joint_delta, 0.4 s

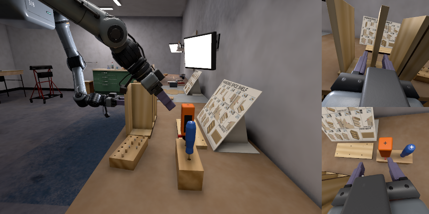R joints 58 61 -87 93 -22 -26 102, 602 -346 1089, 65 9 -75, 4 -100 -8, 70. L joints 12 13 -84 62 66 3 40, 457 31 997, 97 -24 0, -24 -97 0, 45. Torso joints 686. Base. Camera 487 -873 1227, 16 95 -28, 99 -17 2

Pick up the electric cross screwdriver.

R534424543405329425632500 B500500500
